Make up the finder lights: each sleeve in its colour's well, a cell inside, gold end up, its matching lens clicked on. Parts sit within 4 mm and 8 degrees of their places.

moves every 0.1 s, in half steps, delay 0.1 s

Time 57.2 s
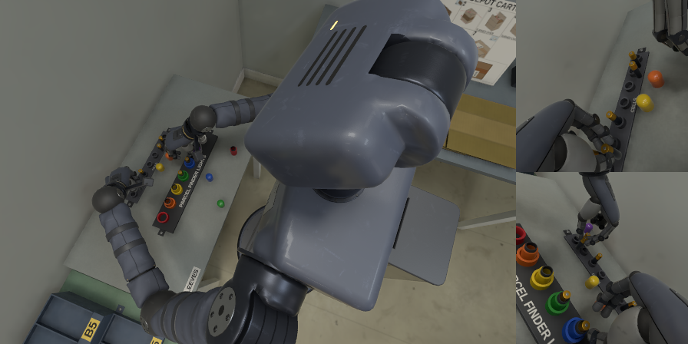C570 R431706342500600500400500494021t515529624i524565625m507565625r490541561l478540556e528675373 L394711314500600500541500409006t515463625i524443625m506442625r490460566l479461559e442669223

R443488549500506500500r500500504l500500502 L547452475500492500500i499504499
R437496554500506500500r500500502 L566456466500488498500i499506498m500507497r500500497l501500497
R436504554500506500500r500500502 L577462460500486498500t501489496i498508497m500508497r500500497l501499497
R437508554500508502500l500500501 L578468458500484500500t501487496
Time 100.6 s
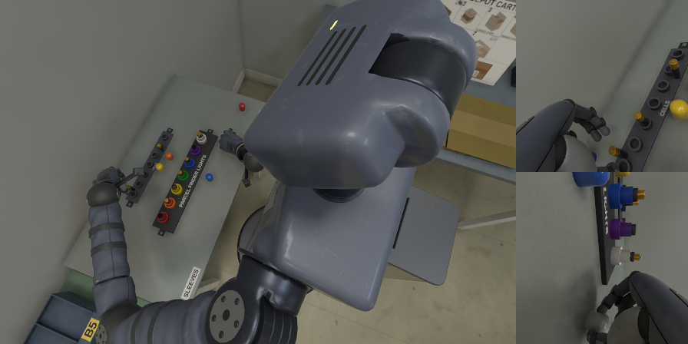C570 R475725365512568573402498518011t516528624i515564625m507545563r490543556l478542551e565680359 L386710314500600500563500422035t515479624i524428625m507428626r490460566l479461560e428653219

hold
Rt501505499i501495499
R500498500t501500500i500499500
Rt501498500i500501500
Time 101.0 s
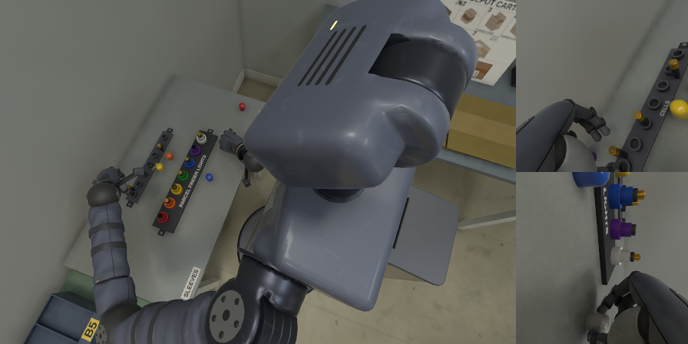C570 R475725364512568573402498518012t515528624i515565625m507545563r490543556l478542551e565680359 L386710314500600500563500422035t515479624i524428625m507428626r490460566l479461560e428653219

R500500500t500497500i500503500
Rt500497500i500504500
Rt500493500i500508500m500499503r500499502l500499501
R500488500t500493500i500507500m500499506r501496504l501498505
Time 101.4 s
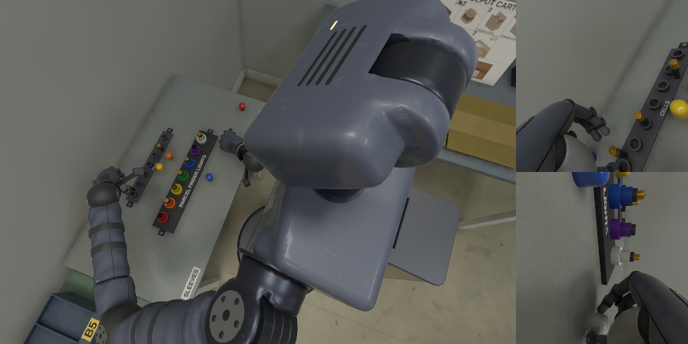C570 R475725364512568573402499518017t516525624i515568625m507545563r490543556l478542551e565680359 L386710314500600500563500422035t515479624i524428625m507428626r490460566l479461560e428653219

R500472500i500505500r500499505l500499503
R502456500494500501500m499500506r500499503l501498505
R502450502488500502500i500501500m499500505r500501504l501499504
R501456504478498503500m500500504
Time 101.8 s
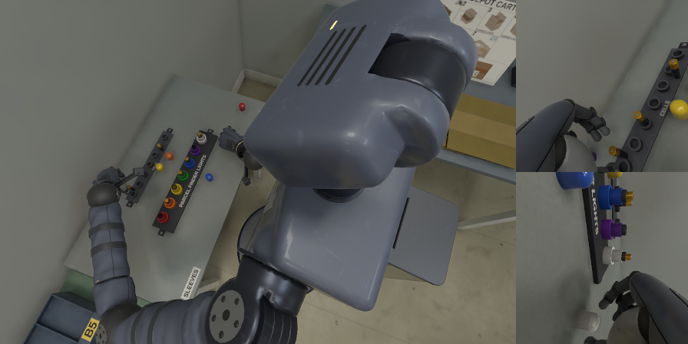C570 R475718364512570570402498518026t515518624i515574625m506544571r490541561l478540556e566680361 L386710314500600500563500422035t515479624i524428625m507428626r490460566l479461560e428653219

R503466506470498505500r500501503
R503474508464496505500m500500501r500500502l500500502
R503476506464496505500m500500501
R501478506464496505500r500499501
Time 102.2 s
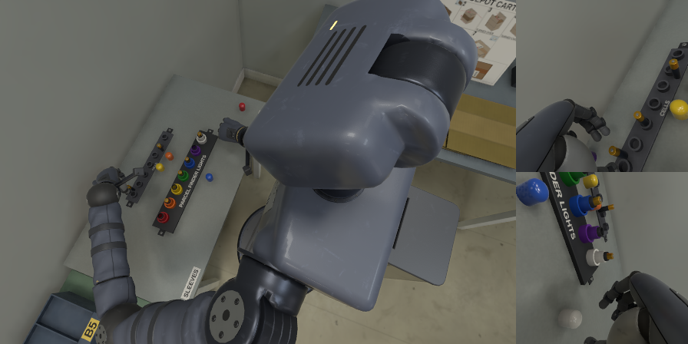C570 R476711365508586550401500516026t516518624i515575625m506544574r490541565l479539560e570675367 L386710314500600500563500422035t515479624i524428625m507428626r490460566l479461560e428653219

R501478506464496505500r500499501
R501478508464496505500e517466546
R503478508464496503500e517462546
R503478508464496503500e519460542
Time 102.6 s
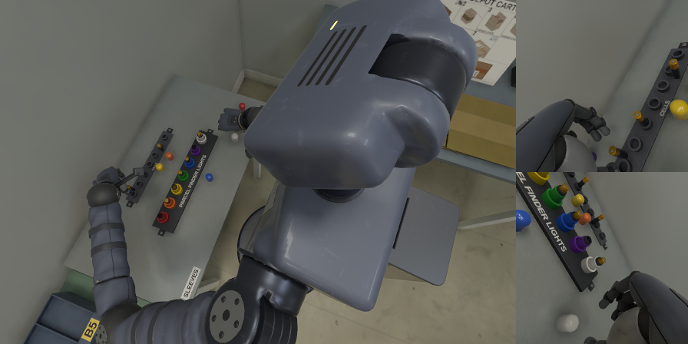C570 R475707365504596529401500513026t516518624i515575625m506544574r490540566l479539560e574668376 L386710314500600500563500422035t515479624i524428625m507428626r490460566l479461560e428653219

R503478506464498505500e520460539
R503478506468498505500e518462536
R501478504472498504500
R500486502484498502500
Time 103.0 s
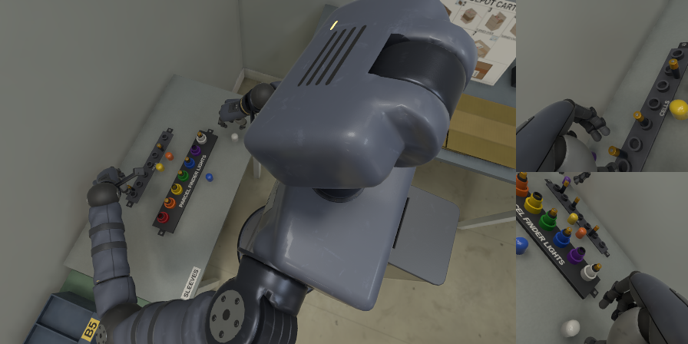C570 R476702366501600505401500511026t516518624i515575625m506544574r490540566l479539560e577660384 L386710314500600500563500422035t515479624i524428625m507428626r490460566l479461560e428653219

hold
hold
hold
Rt499499500i500502500m500500501
Rt499493501i501510501m499501511
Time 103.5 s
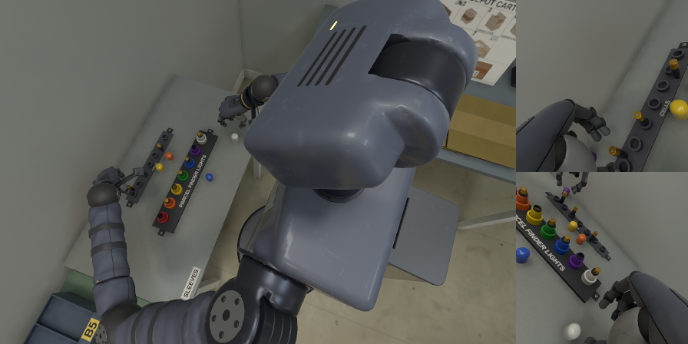C570 R476701366500600500401500510027t515518624i515575625m506544574r490540566l479539560e577659385 L386710314500600500563500422035t515479624i524428625m507428626r490460566l479461560e428653219

Rt499482502i504518502m498514535
Rt500475499i507525499m499537546
Rt501478497m501557536
Ri505512497m502542517
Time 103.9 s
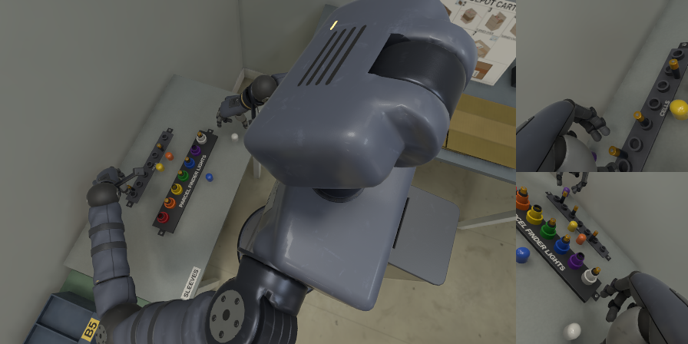C570 R476701366500600500401500510089t515492624i522602625m505589625r490540566l479539560e577659385 L386710314500600500563500422035t515479624i524428625m507428626r490460566l479461560e428653219

Rm501526502
Rm500511499
Rm500507499
hold
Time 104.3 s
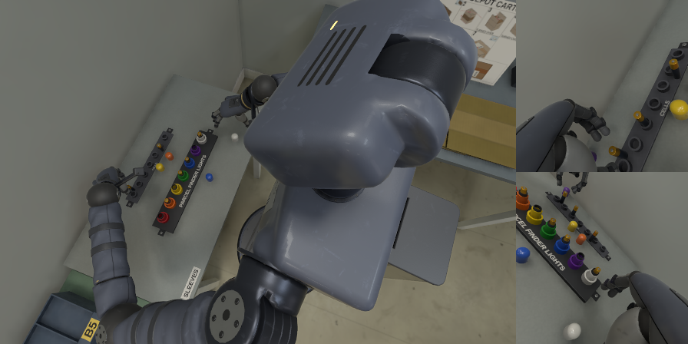C570 R476701366500600500401500510096t515488623i524606624m506605625r490540566l479539560e577659385 L386710314500600500563500422035t515479624i524428625m507428626r490460566l479461560e428653219

hold
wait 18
L500506500t500496500i500505500m500506499
L500514502
L500520502i500505500m500505500
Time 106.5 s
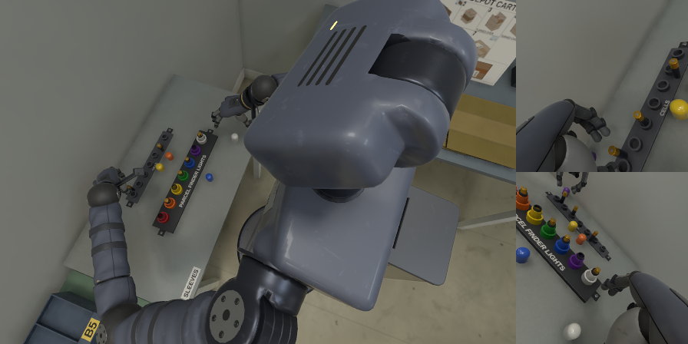C570 R476701366500600500401500510096t516488623i524606624m506606625r490540566l479539560e577659385 L386711314500600500563500422029t515476624i524432625m507432625r490460566l479461560e428654220

L500522500t500497500i500503500m500503500
L500520500t500497500
L500514500t500499500
R500500500 Lt501489497i499506498m499506498r500500498l500500498
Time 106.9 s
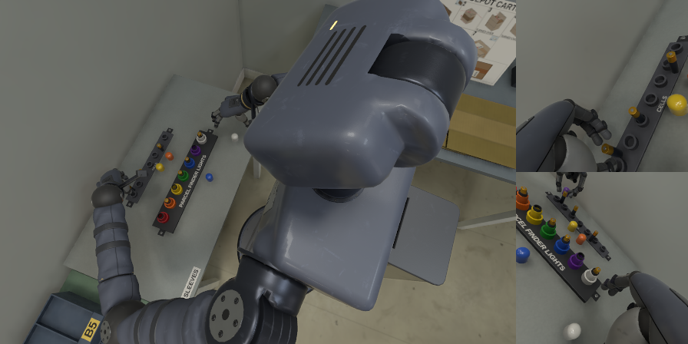C570 R476701366500600500401500510096t516488623i524606624m506606625r490540566l479539560e577659385 L386716314500600500563500422023t515473624i524435625m507435625r490460566l479461560e429655221

Lt500498500i500502500m500501500r499500500l500499500
Lt501491498i499505499m500504499r500500498l500500499
Lt499504502i500496501m500497501r500500501l500500501
Lm500497501
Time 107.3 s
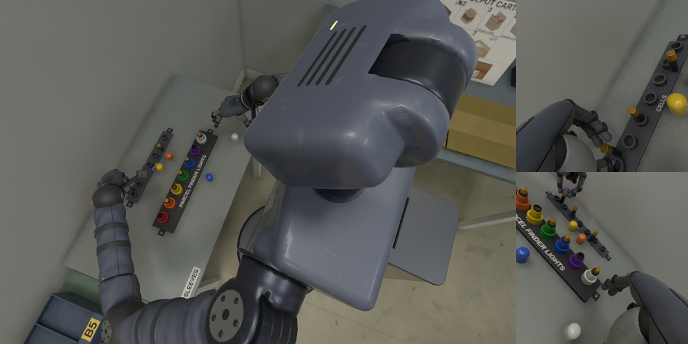C570 R476701366500600500401500510096t516488623i524606624m506606625r490540566l479539560e577659385 L386716314500600500563500422015t515468624i523437625m506437624r490460565l479461559e429655221

hold
hold
Lt500501500
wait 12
Rt499509501i500492501m500496500 L500502500t500496500i500504500m500504500
R500502500t499517501i500483501m500488500 Lt500495500m500505500
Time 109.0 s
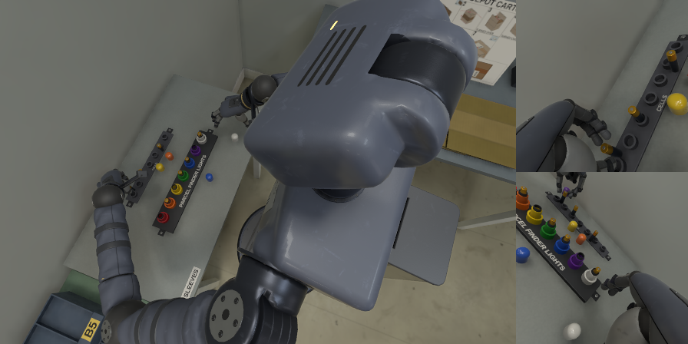C570 R476701366500600500401500510096t515490623i524604624m506605625r490540566l479539560e577659385 L386716314500600500563500422020t515471624i523435625m506436625r490460566l478461559e429655221

R500506500m500488500 Lt500495500i500505500m500505500
R500508500t500512500i500487500m500488500 Lt500495500i500505500m500505500
R500510500t500514500i500487500m500488500 Lt500496500i500505500m500505500
R500512500t500515500i500487500m500488500 Lt500495500i500505500m500505500
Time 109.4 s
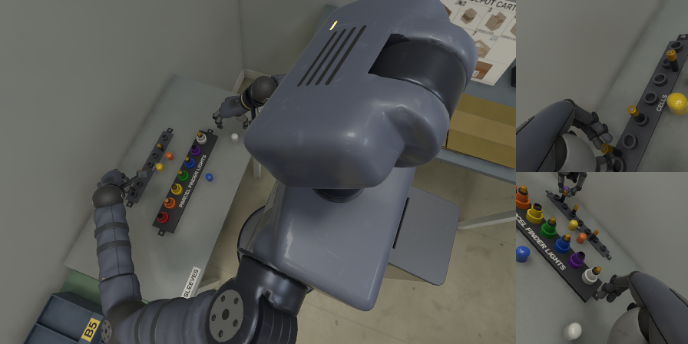C570 R476703366500600500401500510063t515509624i524584625m506589625r490540566l479539560e578660384 L386716314500600500563500422008t515465625i524442625m506442626r490460566l478461559e429655221

R500514500t500512500i500489500m500488500 L500490500t500500499i500505500m500500499
R500516500t500503500i500495500m500488500 L502478500t500495498i500502499m500502498
R500520500t500502500i500497500m500495500 L512466498t501489496i499503498m500504497r500500498l500500498
R502522500t500502500m500495500 L526458498t502488496i499503498m500505498r500500497l501500497
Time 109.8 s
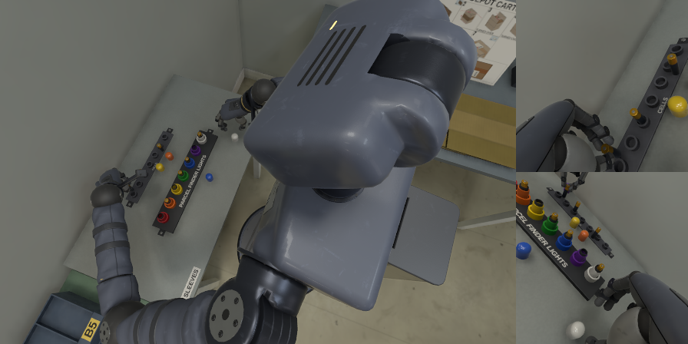C570 R476707366500600500401500510041t515519624i524574625m506575625r490540566l479539560e578661383 L387712314500600500563500422006t515464624i524443625m506443625r490460565l478461559e429654219

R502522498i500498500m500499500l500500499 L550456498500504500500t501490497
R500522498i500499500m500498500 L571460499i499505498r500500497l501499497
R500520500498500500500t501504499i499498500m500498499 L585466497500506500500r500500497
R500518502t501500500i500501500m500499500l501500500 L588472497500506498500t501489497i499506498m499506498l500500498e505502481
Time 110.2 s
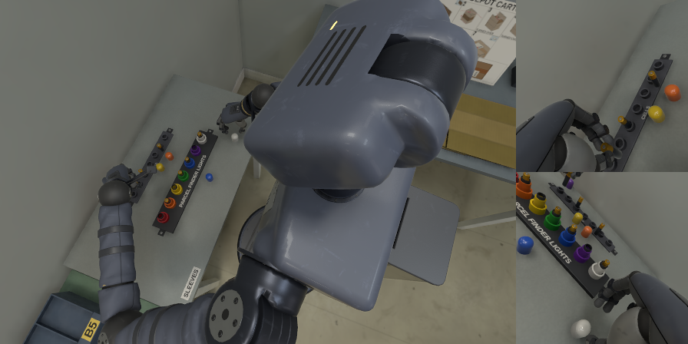C570 R476712366500600499401500510034t515523624i523571625m506573625r490540566l478539559e578662381 L403702314499600500560501420005t515463624i524443625m507443625r490460561l479460555e430654214

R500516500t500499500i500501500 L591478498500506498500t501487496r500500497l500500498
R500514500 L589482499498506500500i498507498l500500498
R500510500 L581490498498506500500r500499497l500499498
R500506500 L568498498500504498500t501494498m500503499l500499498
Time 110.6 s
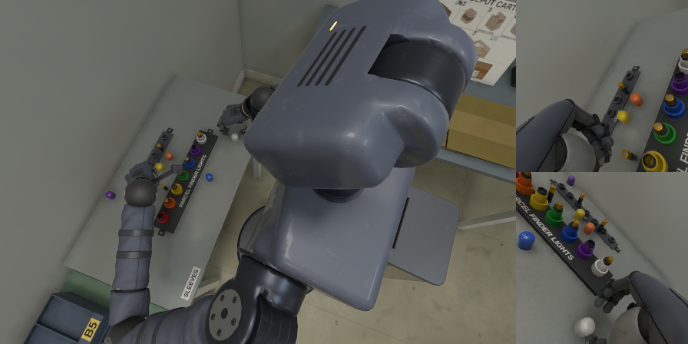C570 R476715366500600500401500510037t515521624i524573625m506573625r490540566l479539559e578663380 L419699314499600500557500418000t515455622i523446624m506447624r490460558l479460553e432656213

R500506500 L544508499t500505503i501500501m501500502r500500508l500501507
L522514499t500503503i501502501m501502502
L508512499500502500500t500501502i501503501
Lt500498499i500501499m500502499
